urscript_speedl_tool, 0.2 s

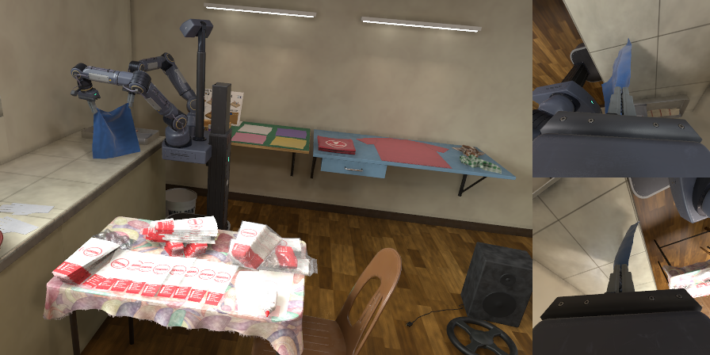R -765 522 2376, -13 95 -28, 91 0 -42, 2. L -889 523 2165, 14 95 29, -91 0 42, 2. Base. Camera 823, 3 36 93, 100 -8 0

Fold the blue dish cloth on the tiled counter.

speedl(in_tool([-0.003, 0.058, 0.033, 0.10, -0.01, 0.41]), a=5) # right
rq_move(255) # right
speedl(in_tool([0.034, -0.016, 0.023, 0.11, 0.02, 0.40]), a=5) # left
rq_move(254) # left
set_base([0.000, 0.000, 0.00])
